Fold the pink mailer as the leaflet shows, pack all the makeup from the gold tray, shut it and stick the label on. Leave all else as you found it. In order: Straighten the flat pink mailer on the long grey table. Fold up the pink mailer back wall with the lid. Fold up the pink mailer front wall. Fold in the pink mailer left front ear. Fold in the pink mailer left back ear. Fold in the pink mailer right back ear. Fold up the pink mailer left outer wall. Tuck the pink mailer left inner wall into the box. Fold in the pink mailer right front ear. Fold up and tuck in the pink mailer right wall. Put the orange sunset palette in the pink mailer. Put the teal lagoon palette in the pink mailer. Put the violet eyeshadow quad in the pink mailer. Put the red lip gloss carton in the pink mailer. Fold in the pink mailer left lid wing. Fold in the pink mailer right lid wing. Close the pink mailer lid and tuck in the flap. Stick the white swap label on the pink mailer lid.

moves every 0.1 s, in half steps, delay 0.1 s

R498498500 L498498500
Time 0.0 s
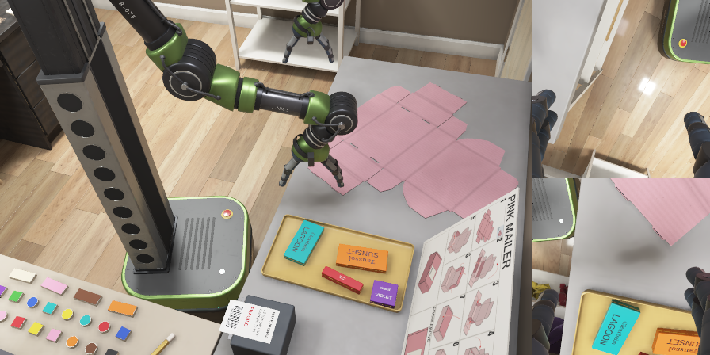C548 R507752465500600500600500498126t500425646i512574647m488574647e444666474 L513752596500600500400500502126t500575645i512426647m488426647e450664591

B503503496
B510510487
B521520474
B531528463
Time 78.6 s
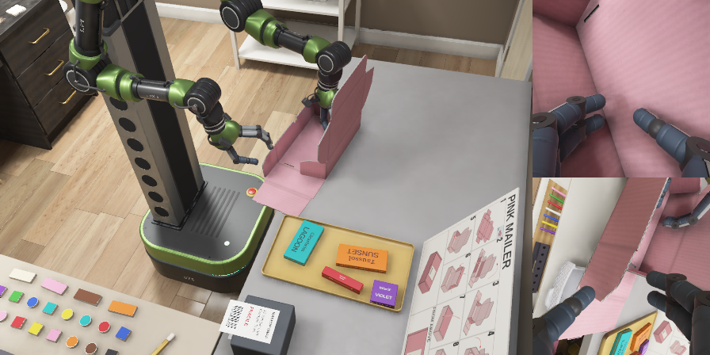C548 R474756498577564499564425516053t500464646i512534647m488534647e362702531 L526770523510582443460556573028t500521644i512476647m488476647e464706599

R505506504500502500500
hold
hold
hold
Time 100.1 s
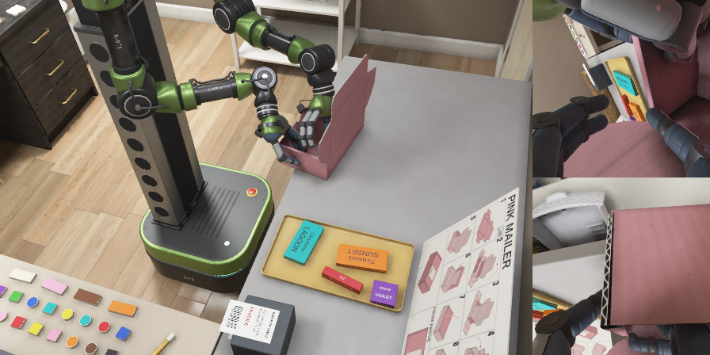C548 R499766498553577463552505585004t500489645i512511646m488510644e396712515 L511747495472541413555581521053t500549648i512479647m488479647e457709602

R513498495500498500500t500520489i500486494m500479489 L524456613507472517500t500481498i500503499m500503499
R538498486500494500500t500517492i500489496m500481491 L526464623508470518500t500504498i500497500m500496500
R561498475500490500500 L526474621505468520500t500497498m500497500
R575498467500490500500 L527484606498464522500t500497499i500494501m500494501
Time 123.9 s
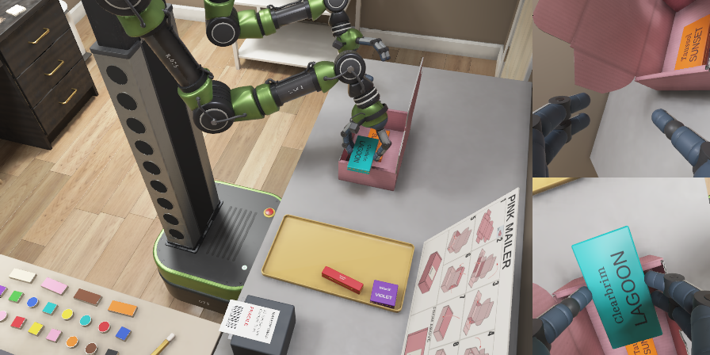C548 R543747486490599487416498555055t500462645i512531646m488537647e450707492 L561738559563531428453588497063t500541645i512460646m488460646e448711590

R551508623501490497500
R549514615499490498500
R542528598499492498500
R532546576501494497500
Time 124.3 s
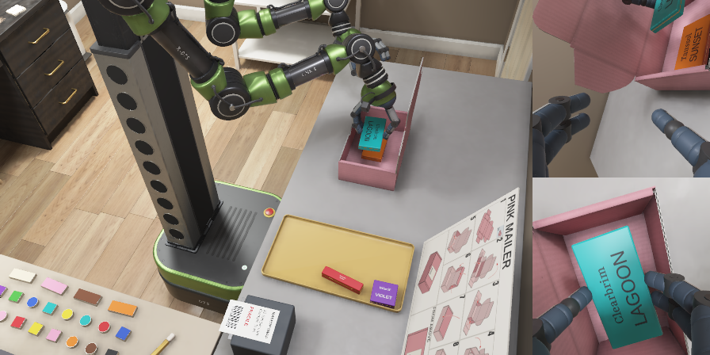C548 R553749508491599486413499549055t500462645i512531646m488537647e461701501 L561738559563531428453588497063t500541645i512460646m488460646e448711590

R520564551
R511576528
R502578512502498499500
R499570503
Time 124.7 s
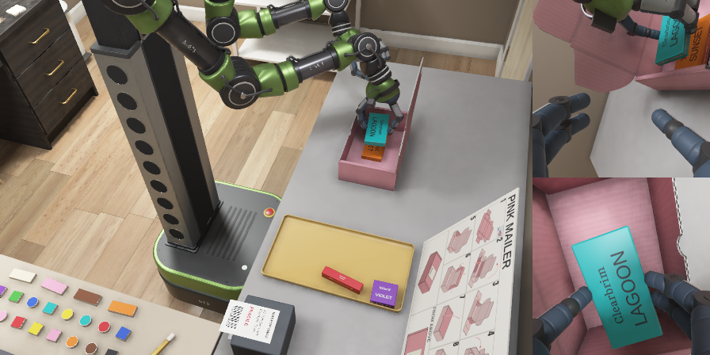C548 R557758516492599486412500548055t500462645i512531646m488537647e464699504 L561738559563531428453588497063t500541645i512460646m488460646e448711590

R497548499
R497526499
hold
hold
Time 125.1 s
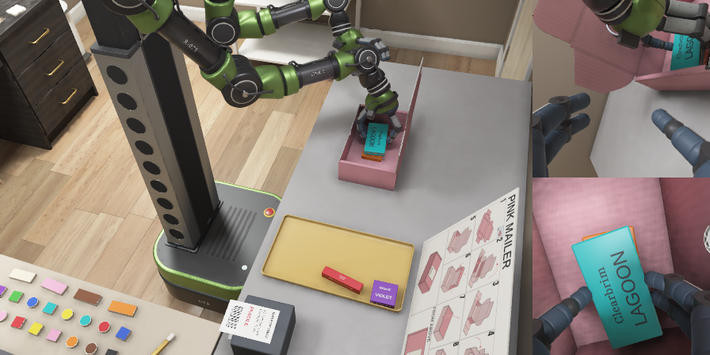C548 R557767516492599487412499547055t500462645i512531646m488537647e465699504 L561738559563531428453588497063t500541645i512460646m488460646e448711590

hold
hold
hold
R498498497
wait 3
Rt500508499i500492499m500493499
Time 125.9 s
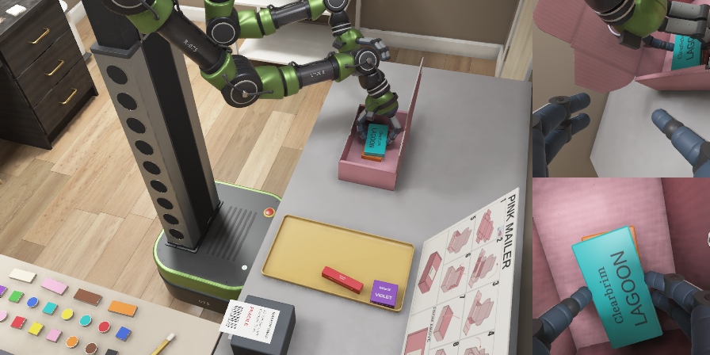C548 R557767516492599487412500547055t500462645i512532647m488537647e465699504 L561738559563531428453588497063t500541645i512460646m488460646e448711590

Rt500503500i500497500m500498500
Rt500499500i500501500m500501500
Rt500498500i500502500m500502500
Rt500497500i500503500m500503500
Rt500496500i500504500m500504500
Rt500492500i500512500m500508500
Rt500495500m500506500
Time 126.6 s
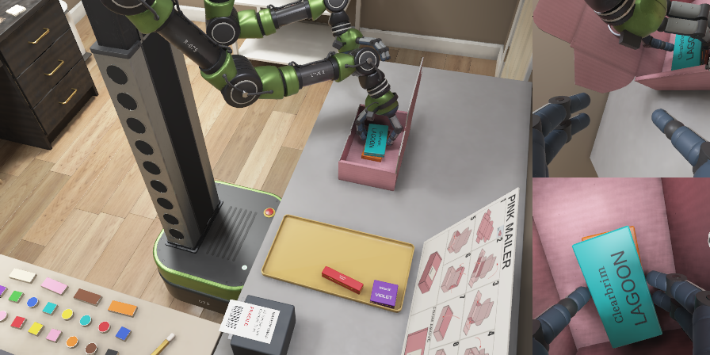C548 R557767516492599487412500547063t500458645i512535647m488541647e465699504 L561738559563531428453588497063t500541645i512460646m488460646e448711590

hold
Rt500499500
R496492498
R494456494500502500500
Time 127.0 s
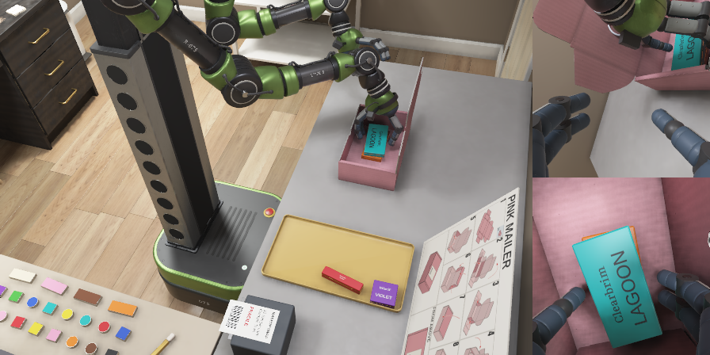C548 R557767516492599487412500547075t500454645i512545647m488546647e465699504 L561738559563531428453588497063t500541645i512460646m488460646e448711590

R492420486499504498500
R483404466501512497500
R470412443502520496500t500501500i500499500m500499500
R456436414505530497500
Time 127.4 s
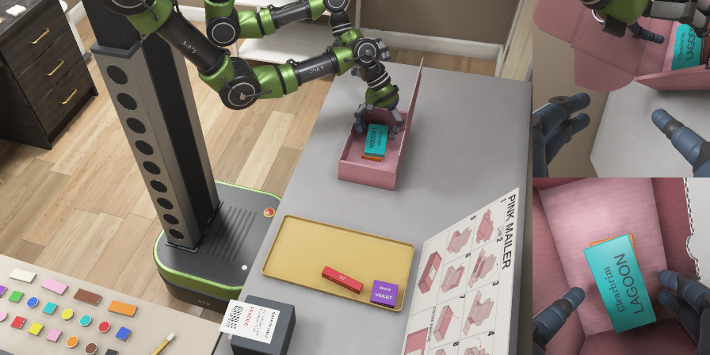C548 R556756513493599487414501550075t500453645i512545647m488546647e461701502 L561738559562531428453588497063t500541645i512460646m488460646e448711590

R448458392506538494500
R442474374508544493500t500501500m500499500
R439484367508546493500
R439490364505548493500t500505500i500497500m500497500
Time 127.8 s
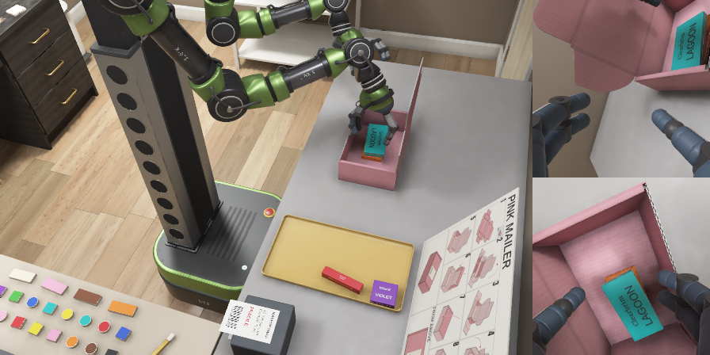C548 R549750499494599491424501565074t500454645i512545647m488545647e455705496 L561738559562531428453588497063t500541645i512460646m488460646e449711590

R443494362505548493500t500501500i500500499m500499500
R448498359505548493500t500504500i500497500m500497500
R454500358504548491500t500499500i500499500m500499500
R464502355504548491500
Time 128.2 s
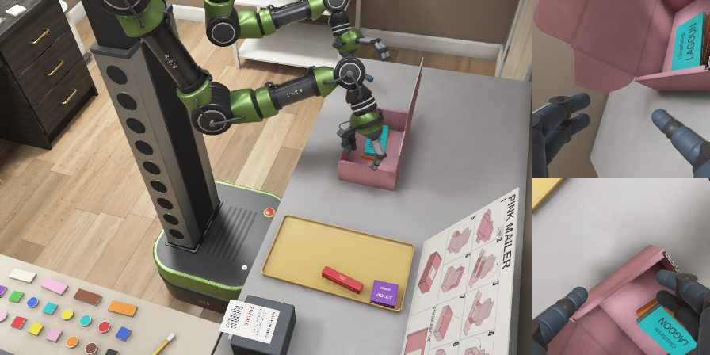C548 R540748477497600497443501582070t500457645i512543646m488543647e447708490 L561738559562531428453588497063t500541645i512460646m488460646e449711590

R473504355502548492500t500499500m500499500
R484506353501548490500
R493506354501548490500t500501500
R502508354501546490500i500499500
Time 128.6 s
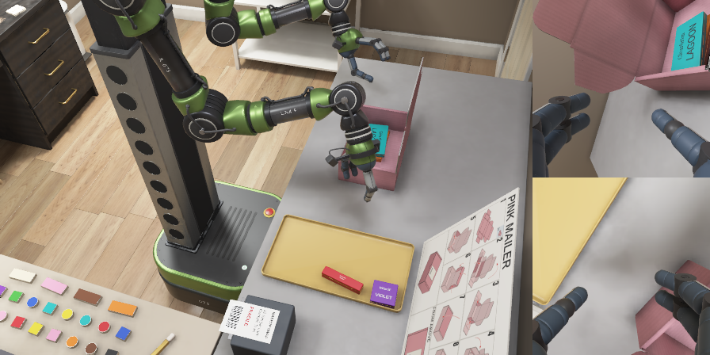C548 R536749451502600500471501596069t500456645i512542647m488542647e446708483 L561738559562531428453588497063t500541645i512460646m488460646e449711590

R510508354500546491500
R514508354499548489500t500504500i500496500m500497500
R516508353499548489500t500501500i500499500m500499500
R518508354499548489500t500504500i500497500m500497500
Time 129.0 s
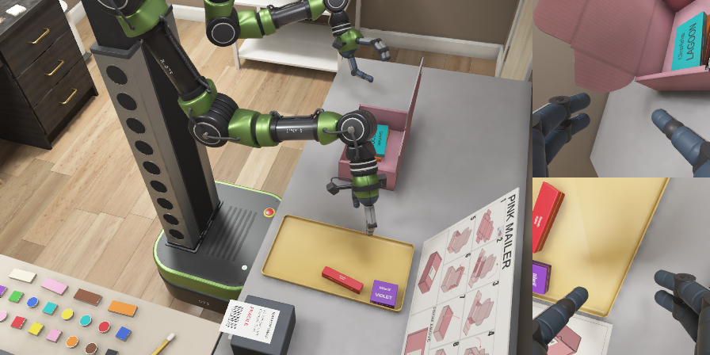C548 R537751431506600500493501600067t500457645i512541647m488542647e451706477 L561738559563531428453588497063t500541645i512460646m488460646e449711590

R519508356499548489500t500501500i500499500m500499500
R519508356499548489500
R518506361499546489500t500499500
R512504399498532492500
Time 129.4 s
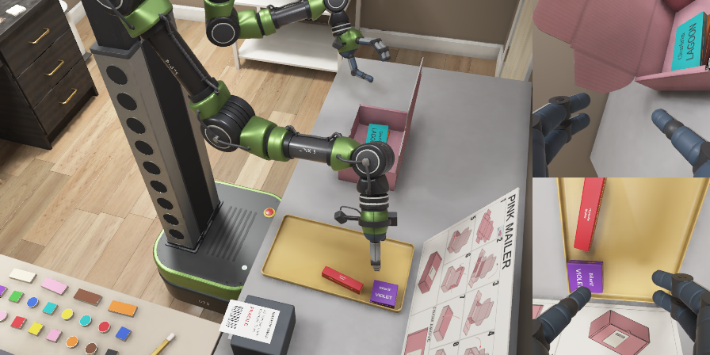C548 R541753404512599497523500597063t500460645i512539647m488540647e464697463 L561738559563531428453588497063t500541645i512460646m488460646e448711590

R505500444499518494500
hold
hold
hold
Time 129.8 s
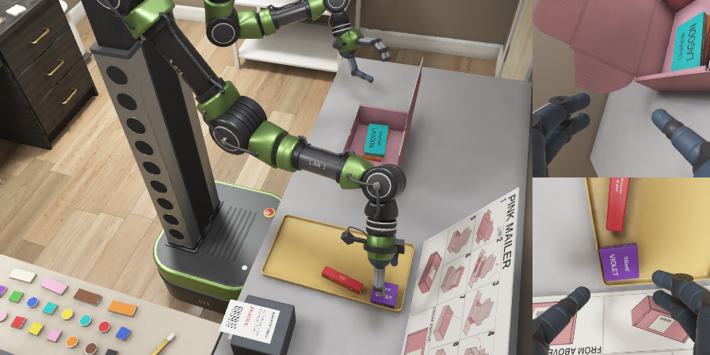C548 R543753394515599495534500594063t500459645i512539647m488540647e467694459 L561738559563531428453588497063t500541645i512460646m488460646e448711590

hold
hold
hold
R500500504
hold
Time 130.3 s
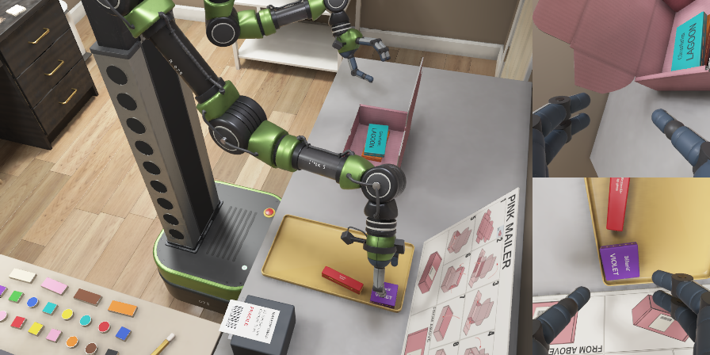C548 R543753394515599495534500594064t500459645i512539647m488540647e467694459 L561738559563531428453588497063t500541645i512460646m488460646e448711590

hold
hold
hold
R500536500500498500500
R499570498500496500500
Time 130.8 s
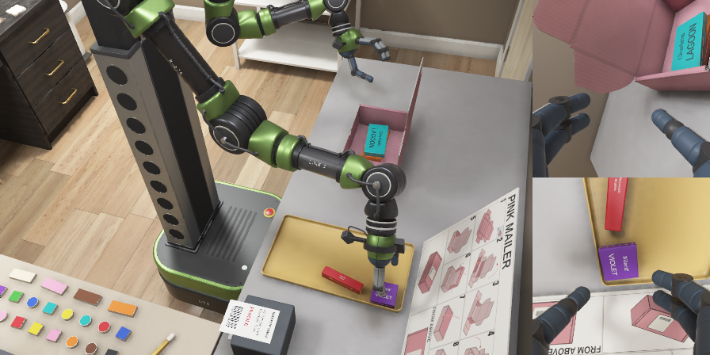C548 R543754395515599495534500594064t500459645i512539647m488540647e467694459 L561738559563531428453588497063t500541645i512460646m488460646e448711590

R499588498
R497580499500496500500
R498554501
R498528504
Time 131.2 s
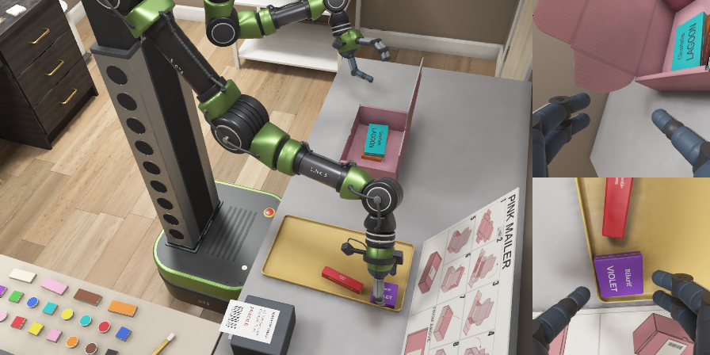C548 R543765394515599495532500595064t500459645i512539647m488540647e468693458 L561738559563531428453588497063t500541645i512460646m488460646e448711590

R501510511
R505500520
R506498527
R508498530
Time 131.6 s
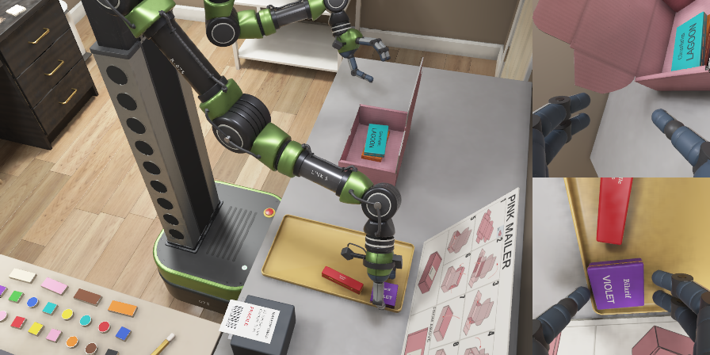C548 R543769395515599495531500595064t500459645i512539647m488540647e469692458 L561738559563531428453588497063t500541645i512460646m488460646e448711590

R508498530
R508500530
R504506519
R498514505
